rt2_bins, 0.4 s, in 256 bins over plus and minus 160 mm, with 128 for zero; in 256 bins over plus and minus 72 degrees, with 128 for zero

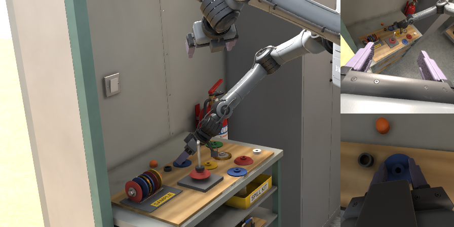R 555 -524 37, 59 -32 -74, -47 -88 1, 48. L 537 119 613, -3 -84 -54, -100 -2 9, 94. Base. Camera 773 1344 835, -9 -95 -30, -99 12 -7

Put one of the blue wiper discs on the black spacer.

0 128 128 127 128 128 128 232 128 128 128 128 128 128 0 128 128 128
